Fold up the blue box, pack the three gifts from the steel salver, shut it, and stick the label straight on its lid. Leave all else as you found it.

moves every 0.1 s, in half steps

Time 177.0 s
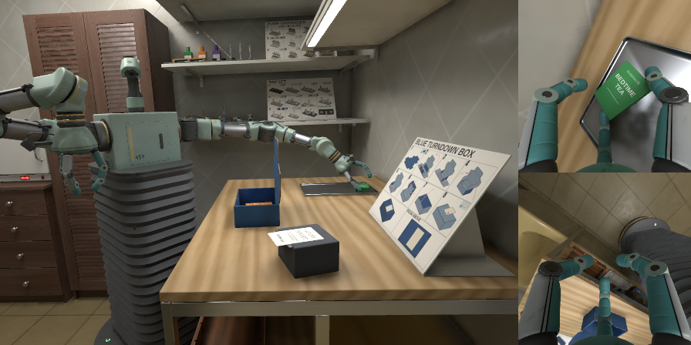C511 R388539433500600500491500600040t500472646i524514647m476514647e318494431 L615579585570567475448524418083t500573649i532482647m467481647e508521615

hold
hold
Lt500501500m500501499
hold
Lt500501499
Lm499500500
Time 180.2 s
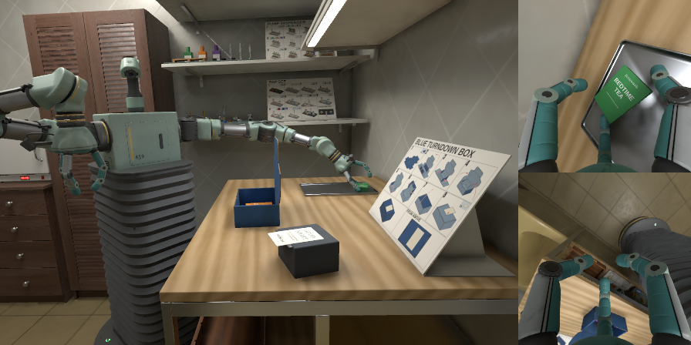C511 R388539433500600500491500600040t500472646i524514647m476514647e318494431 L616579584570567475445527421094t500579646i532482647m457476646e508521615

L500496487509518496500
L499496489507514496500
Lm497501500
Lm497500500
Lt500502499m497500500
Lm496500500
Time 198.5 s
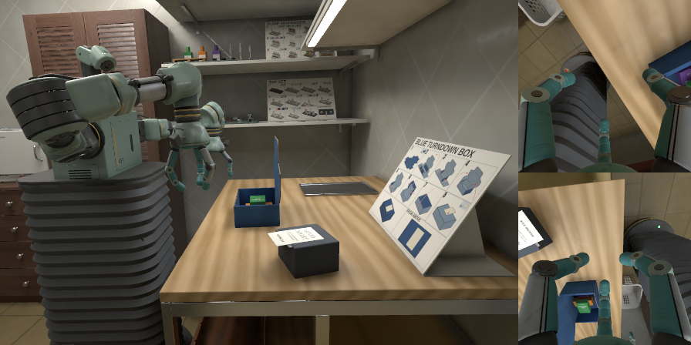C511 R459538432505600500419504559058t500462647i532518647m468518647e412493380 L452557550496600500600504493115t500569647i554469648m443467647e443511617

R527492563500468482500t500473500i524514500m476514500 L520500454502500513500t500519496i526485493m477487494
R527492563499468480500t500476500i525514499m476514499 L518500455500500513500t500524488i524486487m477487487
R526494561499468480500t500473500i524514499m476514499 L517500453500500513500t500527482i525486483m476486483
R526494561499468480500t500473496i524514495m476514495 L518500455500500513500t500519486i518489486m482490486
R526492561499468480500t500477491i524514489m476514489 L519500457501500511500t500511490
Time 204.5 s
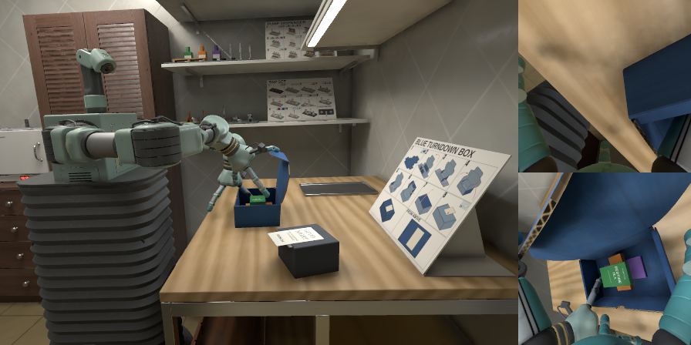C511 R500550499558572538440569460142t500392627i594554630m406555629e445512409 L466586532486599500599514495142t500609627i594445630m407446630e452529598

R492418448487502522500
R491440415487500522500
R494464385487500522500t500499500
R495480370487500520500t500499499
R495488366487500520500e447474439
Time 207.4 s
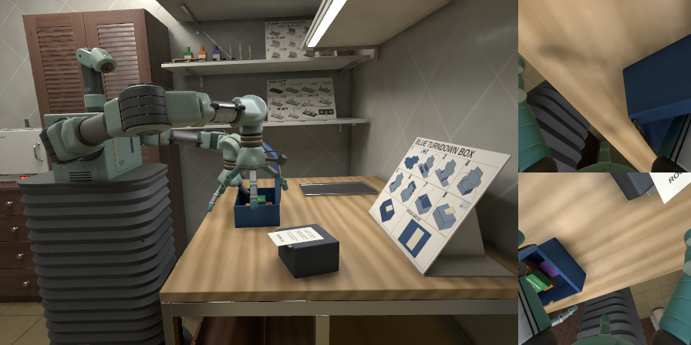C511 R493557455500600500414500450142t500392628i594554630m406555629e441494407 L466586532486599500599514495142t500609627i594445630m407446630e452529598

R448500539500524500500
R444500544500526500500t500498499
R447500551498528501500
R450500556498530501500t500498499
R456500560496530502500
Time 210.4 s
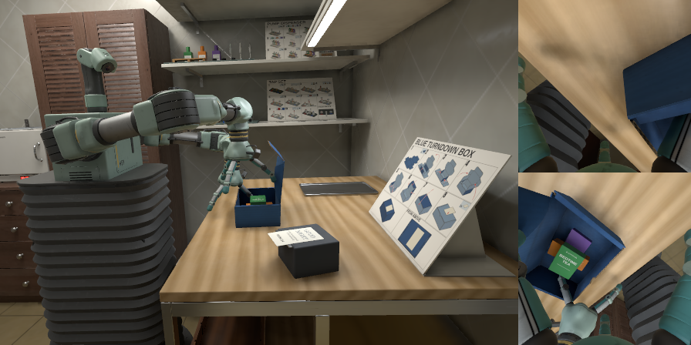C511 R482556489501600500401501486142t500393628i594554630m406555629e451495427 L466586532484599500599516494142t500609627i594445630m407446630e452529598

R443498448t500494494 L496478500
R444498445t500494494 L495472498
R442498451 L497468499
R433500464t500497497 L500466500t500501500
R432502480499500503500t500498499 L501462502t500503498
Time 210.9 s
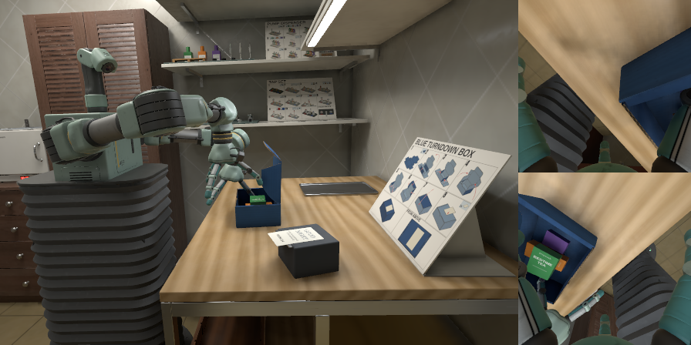C511 R470556480501600500401501486142t500392628i594554630m406555629e445495414 L466581532479598501598521494142t500606629i594445630m407446630e453525597

R453510510496504515500t500499499 L492442511
R483522533496508529500 L482418522500500500500t500502498
R508532547495512534500 L483402542499502498500
R514542547496510531500 L492400560499506494500
R510546533497508521500 L518420580497514490500
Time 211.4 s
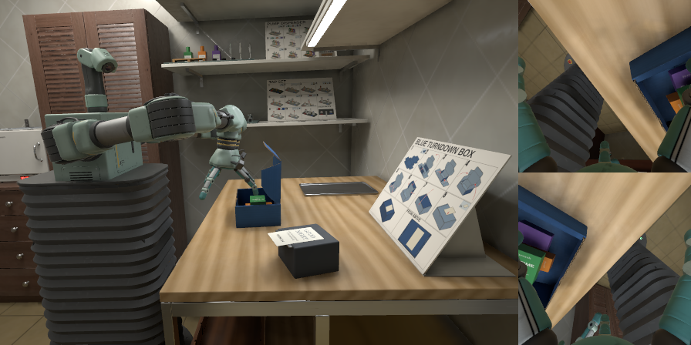C511 R468562486483599498402483491142t500391627i594554630m406555629e449499421 L465564539481598501598519492142t500609627i594445630m407446630e452515602

R504548518 L541442596497520486500e466450566
R498548505 L563466607497526481500
R498548501 L572476612496528479500
R497550499500500500500 L577482614496528479500
R497550499 L580482610496532479500
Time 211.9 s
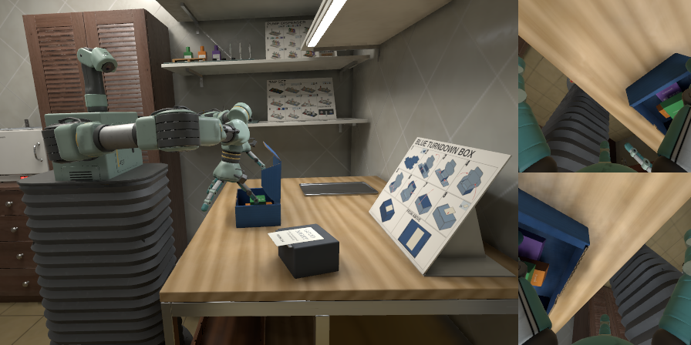C511 R468572487480598498402480493142t500391627i594554630m406555629e452506424 L478558560493600500596506474142t500609627i594445630m407446630e443506617

R499550498 L595486587496544484500
R497548499 L605490557499556489500
R495544498 L583494523499546494500
R494540496 L548496498501528497500
R491536496 L514498484
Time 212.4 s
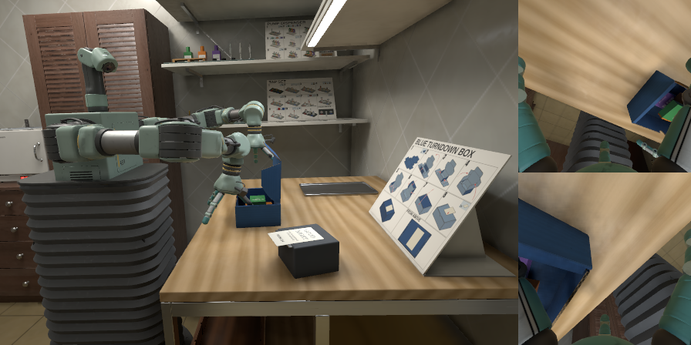C511 R468582487479598498402479493142t500391627i594554630m406555629e452512424 L495557569499600500586500448142t500609627i594445630m407446630e443503618

R487532497 L500496478
R488530499 L496496478
R488530499 L493498477
R490528498 L481500476500494500500
L468502471500486500500
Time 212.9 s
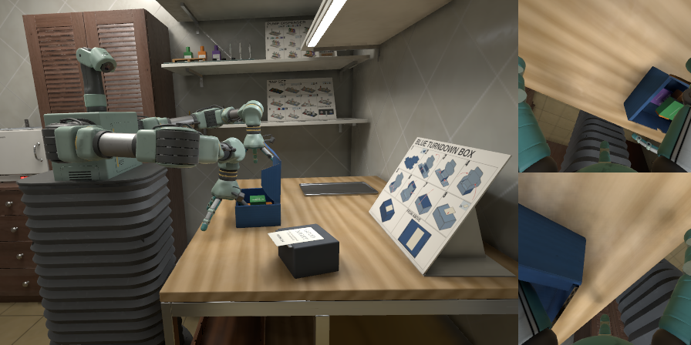C511 R467586487485599499401485493142t500390627i594554630m406555629e451515423 L493556565500600500586500449142t500609627i594445630m407446630e444503615

L455502469500480500500
L449502465500478500500
L451500460500476500500
L453498452500472500500
Rt500501501 L457498445501470502500
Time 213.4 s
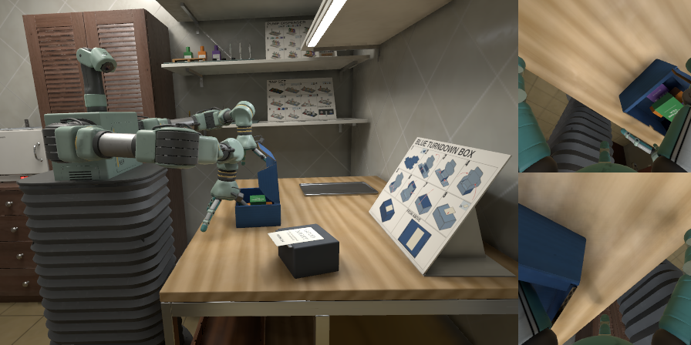C511 R467586487487599499401487494142t500390627i594554630m406555629e451516422 L484557559501600499594499467142t500609627i594445630m407446630e444505616

L458498443501470502500t500501500
Rt500502501 L462498441503474501500
L468496440503478501500
L471496438503484501500t500500499
L478496437501488502500
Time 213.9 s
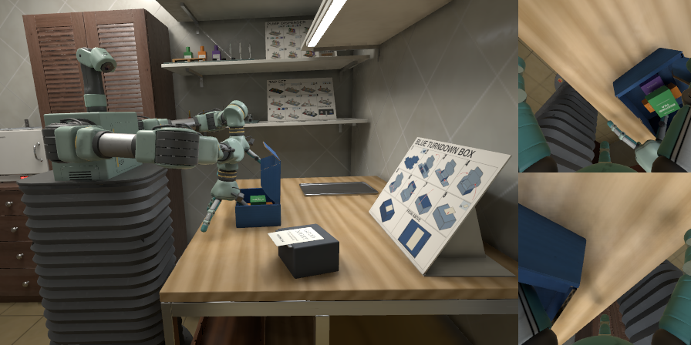C511 R467586487487599499401487493142t500391627i594554630m406555629e451516422 L477556547500600500599500485142t500609627i594445630m407446630e447506611

L481496436501492502500
Rt500502501 L488496436e527506446
L500496437e526504445
L513496440t500502499e525502443
L527496446e523500444
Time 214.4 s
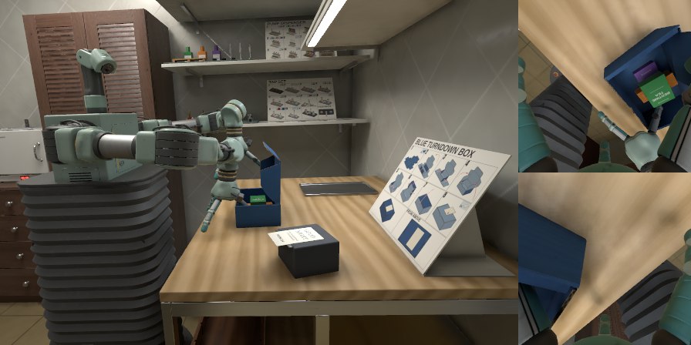C511 R467586487487599499401487493142t500391627i594554630m406555629e451516422 L476556535499600500599501488142t500608628i594445630m407446630e452507601

L539496453t500502498
L546498463t500502498
L551500472
L538500483
Lt500504497
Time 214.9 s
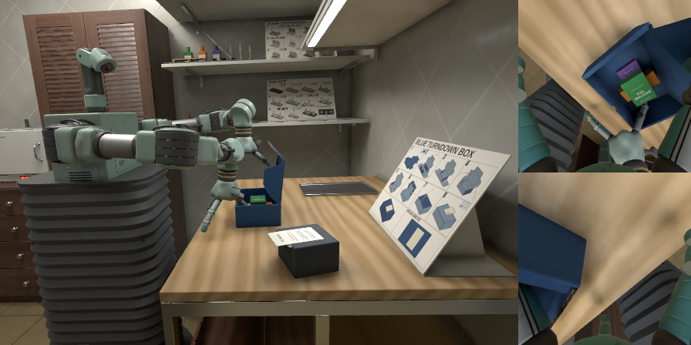C511 R467586487487599499401487493142t500391627i594554630m406555629e451516422 L485556529499600500599501488142t500608628i594445630m407446630e455506592

hold
hold
Rt500502502 Lt500504496
hold
Lt500505496
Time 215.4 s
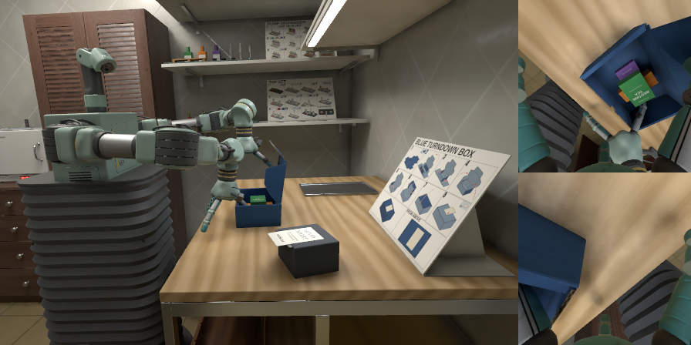C511 R467586487487599499401487493142t500390627i594554630m406555629e451516422 L485556528500600500599500487142t500607628i594445630m407446630e456506591

Rt500503502 Lt500505495
Lt500506495
L498498501t500502498i498502502m503501502
R495508498 L481498507t500491508i490506508m510506508
R495498498t500504502 L457498517t500489508i489507508m511506508
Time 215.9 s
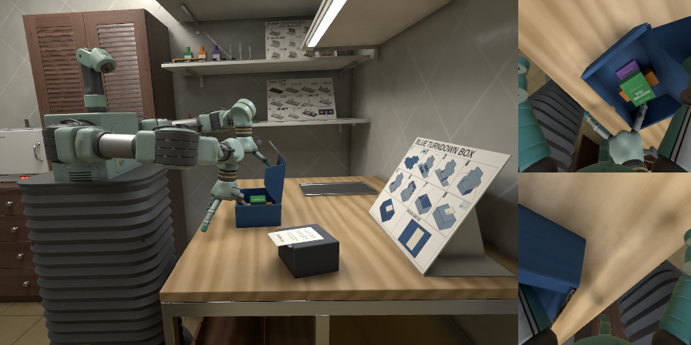C511 R467586487486599499401486493142t500391627i594554630m406555629e451516422 L484556529500600500599500487142t500604632i589449634m412449635e456506591

R497488499 L443498533t500490508i490506507m510506507
R497480499 L441498547t500488508i493504505m507504505
R498474501 L444498553t500491507i495503504m505503504
R500470500t500501501 L442498549t500497502i496502503m504502503
R503466501t500499500 L434500538t500498502i496502503m503502502
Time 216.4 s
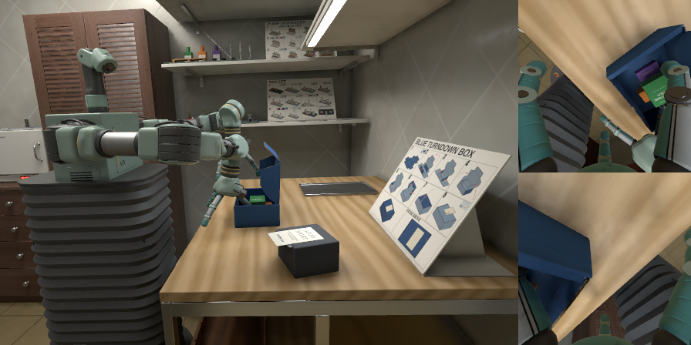C511 R467582487480598498402480492142t500394629i594554630m406555629e452513424 L473556538500600500599500487142t500591641i579454641m422455642e451507603

R503464501t500497499 L429498524500504500500t500496501i492505504m508505504
R496448500 L453468504503526501500t500499500i499501501m501501501
R487428500 L486430485504556503500t500495502i493504503m506504503
R477408498 L519394470506582504500t500487505i483510506m517510506
R473400496500498500500 L533380463506596504500t500501500i499500500m501500500
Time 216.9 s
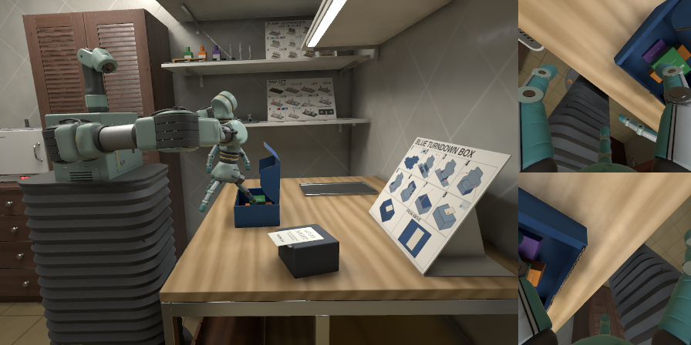C511 R465570487480598498402480493142t500391627i594554630m406555629e451506423 L468546537499600502591502458140t500581646i566462647m434462647e450500604

R480414479502482499500 L537374462508600503500i507496497m493496497
R496434457503460496500 L537376462505600502500t500508497
R515462432505436493500 L547384456505590502500e491400420
R526484418505422493500 L562398449505578502500e494418407
R533500410504414491500 L582424436504552500500
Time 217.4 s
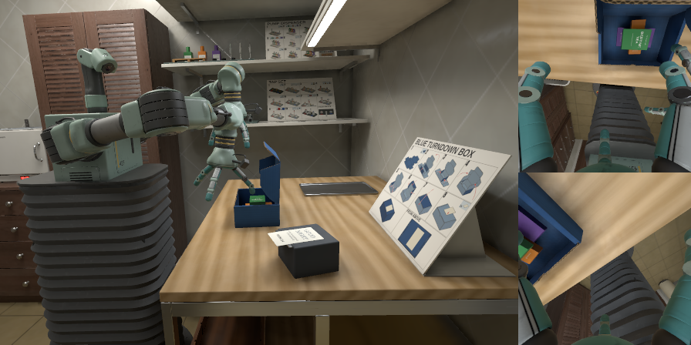C511 R467560477485599495410484459142t500391627i594554630m406555629e447496417 L478523529500600507548506413142t500589643i576456643m424456643e449477589

R537508408504412491500 L597450429503530501500
R539508409506412490500 L604474426
R536510411506414490500 L602488431
R528518430504432491500 L586508444
R516532456502456495500 L565526461
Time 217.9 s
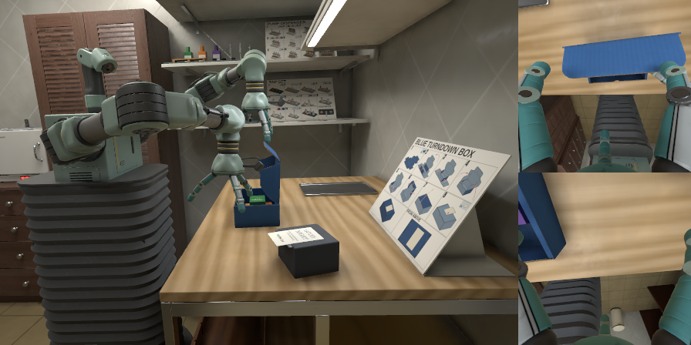C511 R475563459495600493446491416142t500391627i594554630m406555629e439493406 L498519514499600507540507409142t500589643i577456643m423456643e450473562

R506530481 L538530479
R501520497499492498500 L520520495
hold
hold
hold
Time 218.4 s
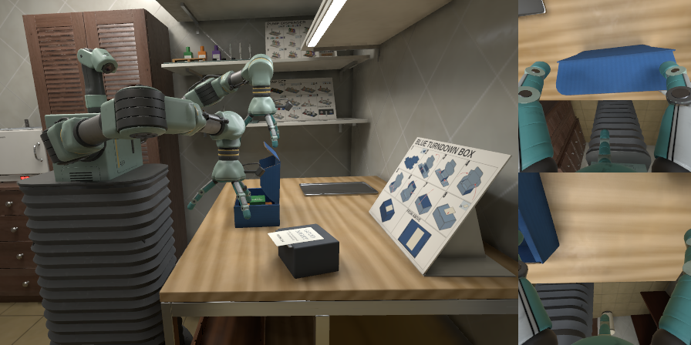C511 R475566457496600492451491413142t500391627i594554630m406555629e439495404 L502522513500600507541507409142t500589643i577456643m423456643e451476556

L496498500499500498500
hold
hold
hold
hold
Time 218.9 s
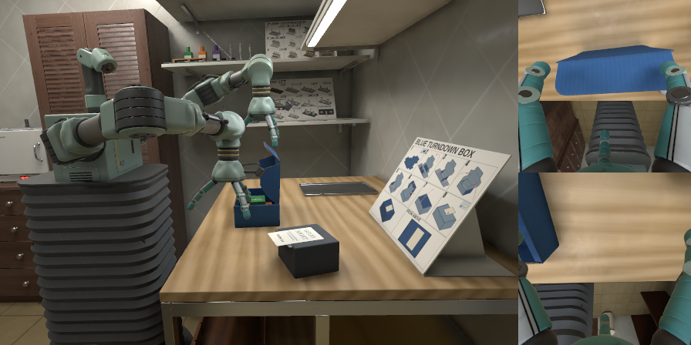C511 R475566457496600492451491413142t500391627i594554630m406555629e439495404 L502522512501600507541506409142t500589643i577456643m423456643e451476556

hold
R496496502 L493498504
hold
R497496504
R497496504
hold
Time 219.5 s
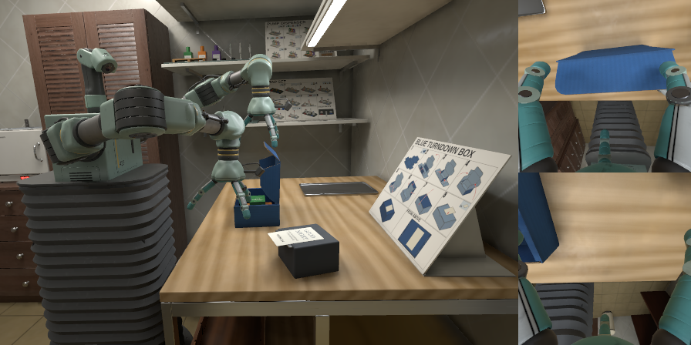C511 R475566457496600492451491413142t500391627i594554630m406555629e439495404 L502522512501600507541506409142t500589643i577456643m423456643e451476557

hold
R496508500 L493502504
R495518498501500502500 L490504503
R494530496 L486508503
R494532496 L485508501
R494532496 L485508501
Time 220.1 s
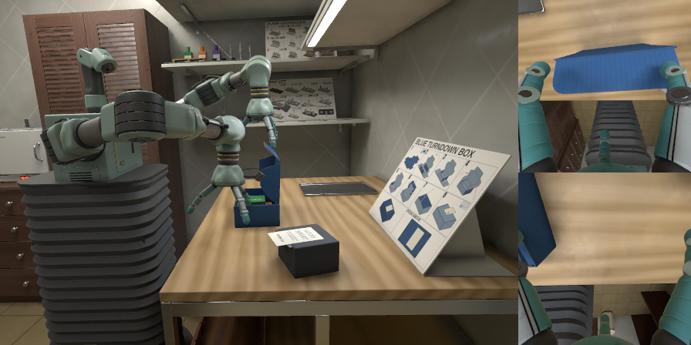C511 R475570457495600493451491413142t500390627i594554630m406555629e439497404 L501523512501600507541506409142t500589643i577456643m423456643e452476558

R494530496t500501500 L483508502
R494528496 L471512501504496498500
L460518500506494499500
Rt500502501 L450522498505494497500
L446526500503498496500
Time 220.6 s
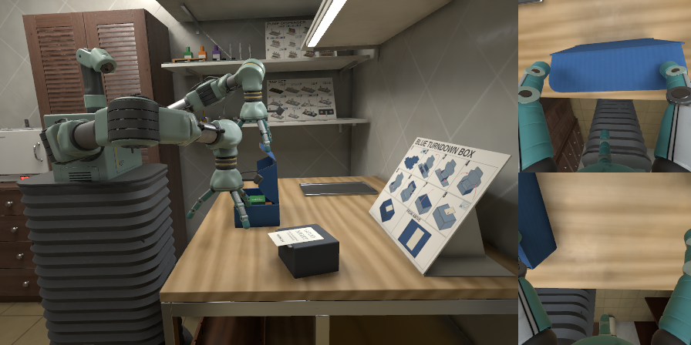C511 R475572457499600498451498413142t500390626i594554630m406555629e437500400 L495526512502600509543508410142t500589643i577456643m423456643e452477562

L445530503500504496500
Rt500503501 L447534506497510495500
L453540508495520494500
L458544510493528495500
L463550512497536495500e510540547
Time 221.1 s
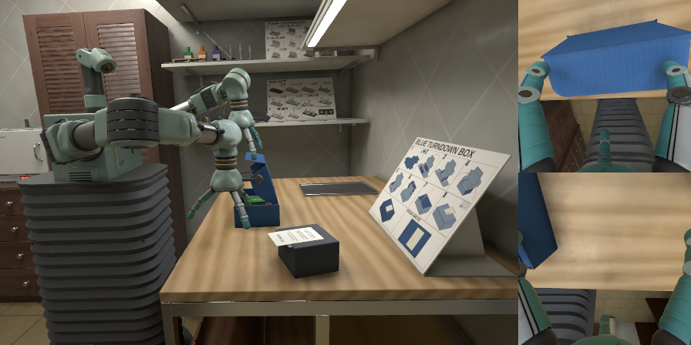C511 R475572457499600498451498413142t500391627i594554630m406555629e437500400 L485533513507600507536504407142t500590642i577456643m423456643e453481573

Rt500502501 L467550510499540494500e511540535
R492518497 L468554507501534493500t500498501
L470554504499526494500
L470554504496514497500
L472552503495504498500
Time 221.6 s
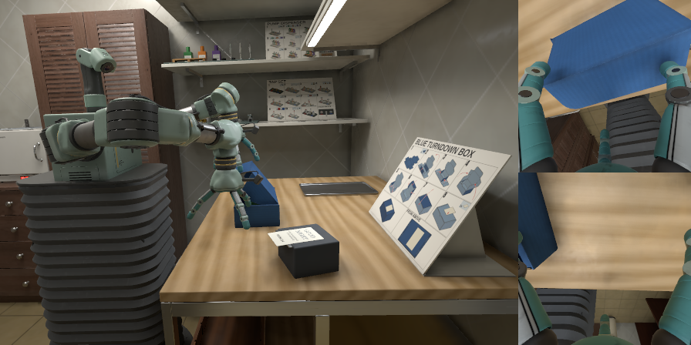C511 R475572457500600498451498413142t500391627i594554630m406555629e437500400 L479544514513599502515500401142t500589643i577456643m423456643e455489581

L479548502
L487544500499494498500
L493540499504490496500t500498501
L497538499508486494500
Rt500503502 L496536497512484492500
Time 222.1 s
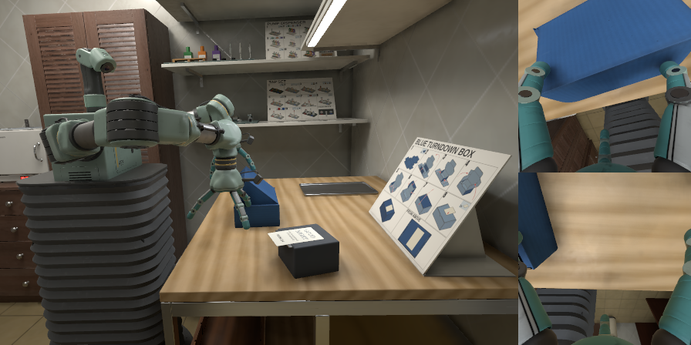C511 R475572457500600498451499413142t500391627i594554630m406555629e437500400 L475552514515599501517499401142t500589643i577456643m423456643e456495582

L496534497513482491500
L495534498513484491500
L493534499513486494500
L491534500511488495500
L491534500
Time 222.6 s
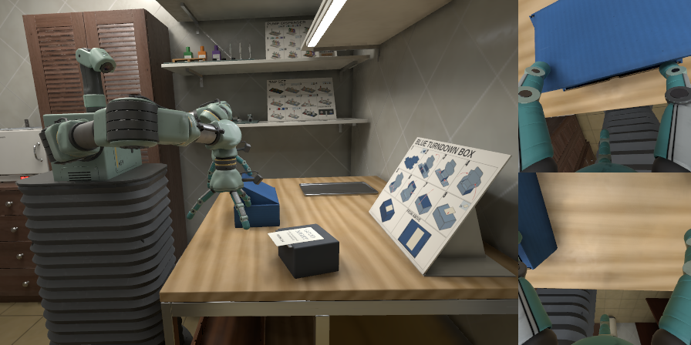C511 R475572457500600498451498413142t500390627i594554630m406555629e437500400 L473559513520598509524504403142t500589643i577456643m423456643e457497578

L490532503
L487530506500498500500
L480520514494514501500t500498501
Rt500504502 L477512521487528504500
L475512517479526506500t500501500
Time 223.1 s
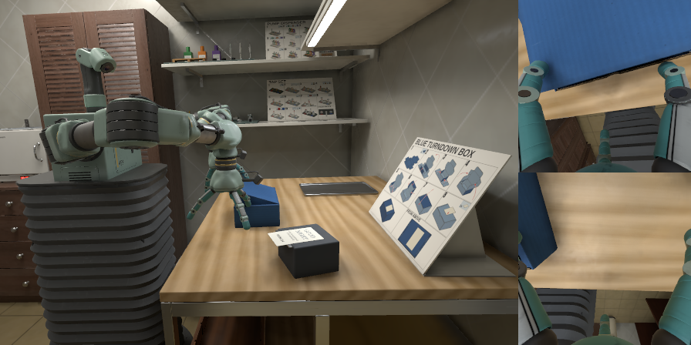C511 R475572457500600499451499413142t500390627i594554630m406555629e437500400 L470564514521598506519502402142t500587643i578456642m423456643e458501580

L480520510473514509500
L487530504473502509500i498500501
L492530502478496509500i497500502
Rt500504503 L496522502
L498512501493498504500
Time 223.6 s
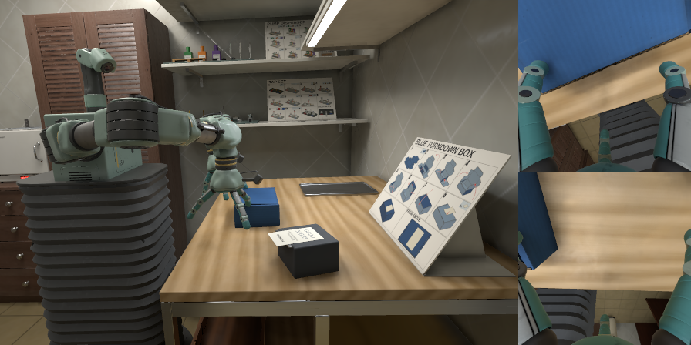C511 R475572457500600499451499413142t500391627i594554630m406555629e437500400 L467569515516598490514488402142t500589643i578456642m423456643e456510591

L500504500
Li497500501
hold
Rt500505503
R495510498t500510508i492495506m508495506 L498494501t500491503i490505504m507504503
R495502498t500513511i489493509m511493509 L498484501t500487504i488506504m510506504
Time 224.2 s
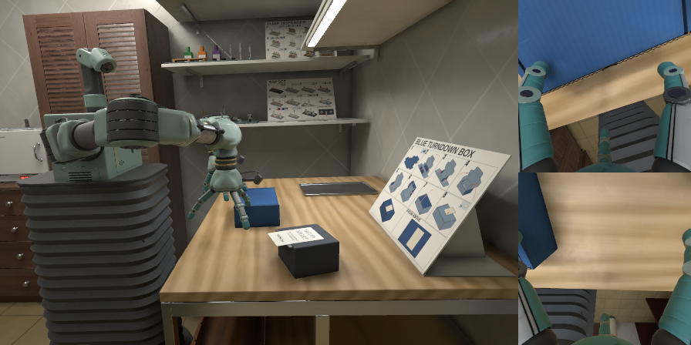C511 R475572457499600498451498413142t500390627i591552632m409553632e437500400 L467570515516598489514487402142t500584645i575457644m426458644e456511591

R497492499487502509500i489493508m511493508 L498474501t500489503i490506504m509505503
R497484499t500513510i491495507m509495507 L498470501i493504502m509505501e499492503
R497478499t500514510i490495507m509495507 L498468501i490506500m511506500
R497470499t500518513i489494508m511494508 L498466501t500498500i490506500m511506500
R498462501t500517511i489494506m512493506 L501462502498498501500t500494500i490506500m511506500
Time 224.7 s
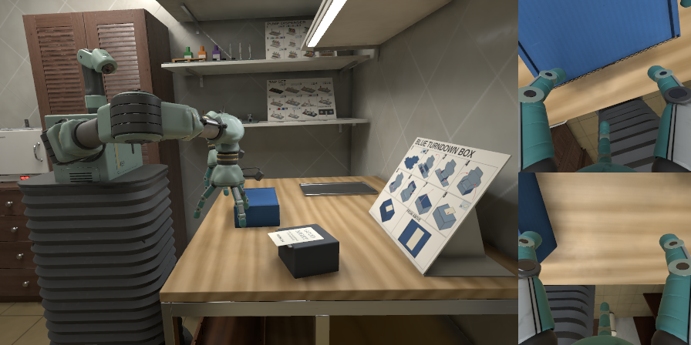C511 R475568456496600494450493414142t500407641i575544644m424544644e438498402 L467564515515598489514487402123t500575647i558466647m443467646e456509591

R501450502t500514508i489494504m512493504 L505460506498496501500t500490500i490506500m511506500
R500446500t500511505i490494502m510494502 L513460513498490501500t500490500i489506500m511506500
R501442497500502500500t500508503i489493501m511494501 L524462521498486501500t500491499i490506500m511506500
R505448484504510496500t500507501i490494500m510494500 L533466526496480500500t500492499i490506500m511506500
R513462464513518491500t500507500i491495500m510494500 L538472532496478500500t500492500i490506500m511506500
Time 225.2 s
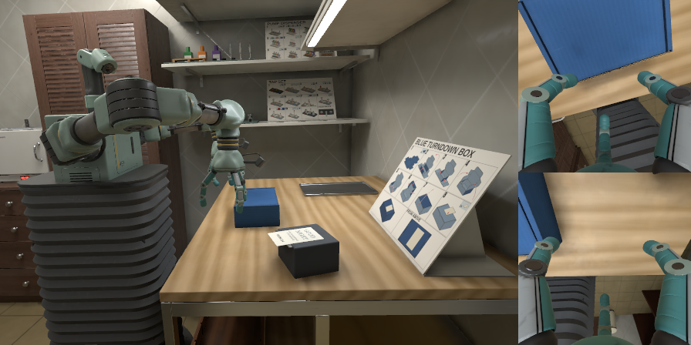C511 R476558455497600494448493415125t500423647i558534647m442534647e437491403 L471557518516598488523485404089t500560646i544475647m459476646e455504594

R521476447520528486500t500509500i491495500m510494500 L541474533496476500500t500491500i490506500m510506500
R523490435523532484500t500510500i490495500m510494500 L542474535496474502500t500490500i490506500m510506500
R524496432522534482500t500510500i490495500m510494500 L544474534495474503500t500490500i490506500m510506500
R526498431521534480500t500509500i491494500m510494500 L544474534495474503500t500489500i490506500m510506500
R527500433521534479500t500509500i490494500m510494500 L543476537494474501500t500488500i491505500m504503500
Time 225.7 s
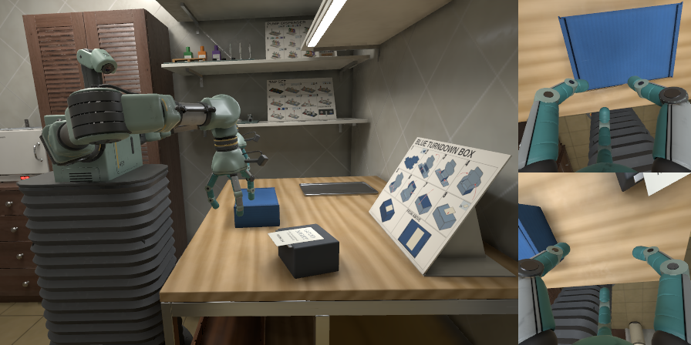C511 R482556442509599509431513429094t500438647i545526647m456525647e426496390 L480552525516598488539482410057t500544647i529483647m473484647e453502599

R527500433520534477500t500509500i490494500m510494500 L543476537496474500500t500488500i495502500m504502500
R525500434519534475500t500510500i490494500m510494500 L543476537496474500500t500488500i497502500
R525500434519534475500t500510500i490494500m511494500 L545476536496476500500t500498500
R525500434518534473500t500510500i489494500m511494500 L543474537496476500500t500492497i487508495m513507495
R525500434516534474500t500511500i490494500m506497500 L543474537496476500500t500497500i499500500m500501500
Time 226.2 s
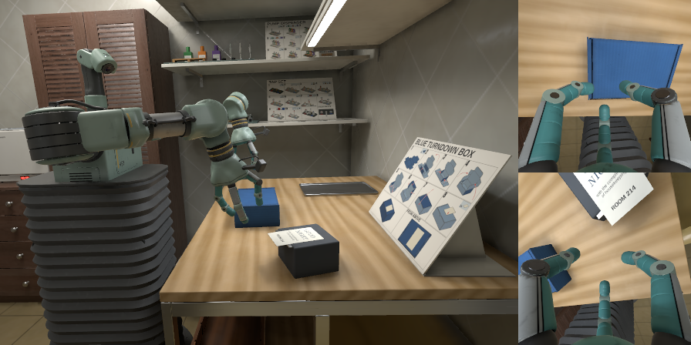C511 R488557429529594518420534450060t500453647i530517647m471517647e413503379 L490547532518598488555480419035t500531645i520489645m481488645e451501602

R525498434513534473500t500512500i495497500m505497500 L543474537496474500500m498499501
R524500436513534471500t500512500i496498500m503498500 L543476537496474500500t500498501
R525500438511534472500t500513500 L543476537494474501500t500494498i492505497m508505497
R524506441511534472500t500505499i492496498m507496498 L543476537495474503500t500499500i501500500m499499500
R520512450509528478500t500514495i481489491m519489491 L543474537495474503500
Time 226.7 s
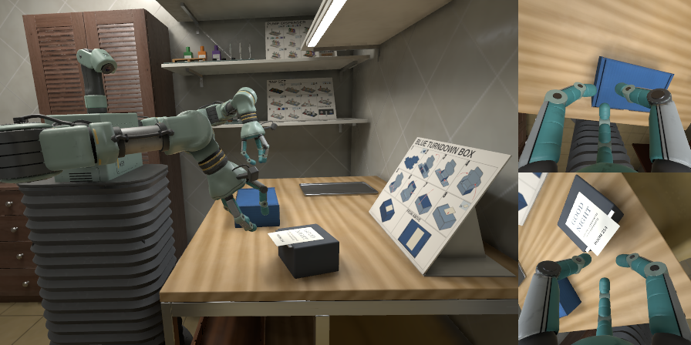C511 R494557416550585517419553474039t500469647i522513646m478513646e403509373 L499543539519597487569478431033t500527645i520488645m480488645e450499604

R513522464506520481500t500503500i501500500m499500500 L545476536496474502500
R507530479504512489500t500501501i506503502m494503502 L544476534496474500500
R503534492m490506504 L545476536496474500500
R499534498 L543474537496476500500
R498534501 L543474537496476500500
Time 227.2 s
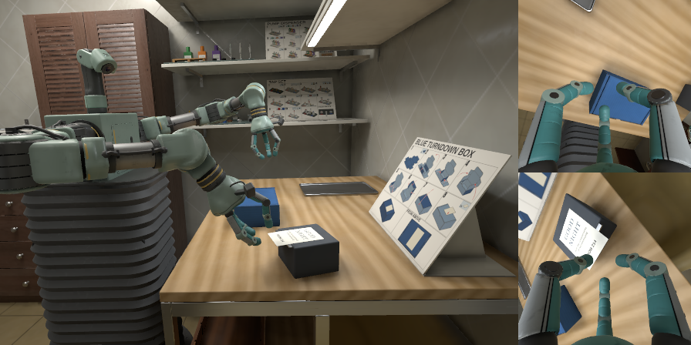C511 R496564411557581515421559481039t500472647i524514647m476514646e399513371 L509538546520597488580477445040t500528646i524486646m476486646e450497603

R496528502 L533478530496480500500
L521486519497486499500
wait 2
L497498504
hold
R500498504
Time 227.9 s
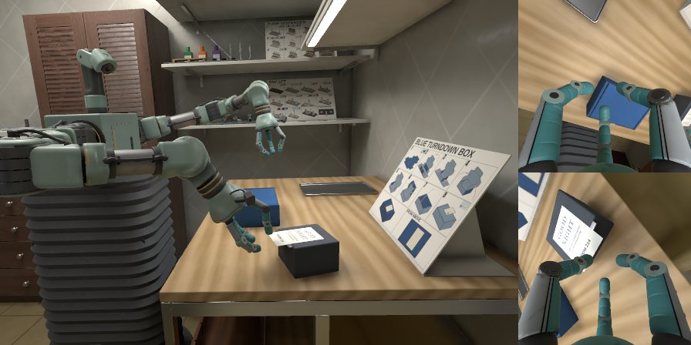C511 R496567411557581515421558481040t500472647i524514647m476514646e399514371 L513536548521597488584476452040t500528646i524486646m476486646e450495603

R513506509
R528514515499500498500e536498513
R538516517e546500520
R540510518
R537504515
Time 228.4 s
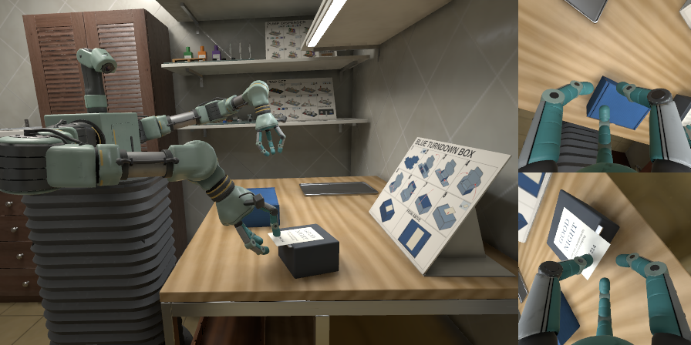C511 R501570414557581515422559481040t500472647i524514647m476514646e404514374 L513536549521597488584476452040t500528646i524486646m476486646e450495603

R531500513
R521496507
R511496504
hold
hold
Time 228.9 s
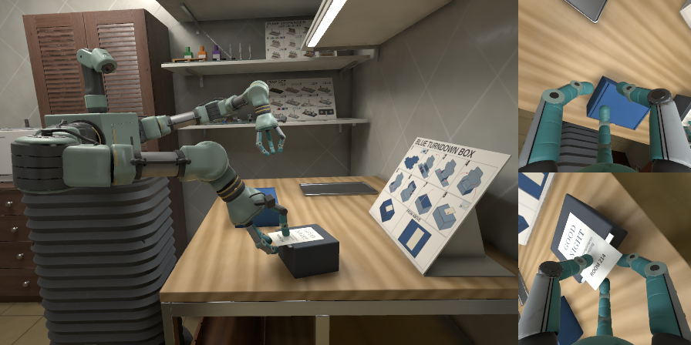C511 R506570415557581514422559481040t500472647i524514647m476514646e408515376 L513536548521597488584476452040t500528646i524486646m476486646e450495603

R497496504
hold
Rt500505500i496498500m504498500
R497492504498498501500
R497488504t500505500i495497500
R497486504t500505500i495497500m504498500
R496486502t500505500i495497500m504498500
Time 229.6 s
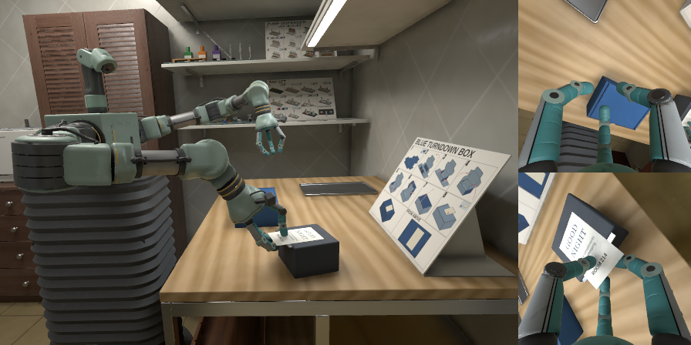C511 R506569415557581514421558480029t500478647i519511647m480512646e409514376 L513536549521597488584476452040t500528646i524486646m476486646e450495603

R496486502t500505500i495497500m504498500
R498486501t500505500i495497500m504497500
R498486501t500505500i495497500m504497500
R499488503t500505500i495497500m504497500
Rt500505500i495497500m504498500
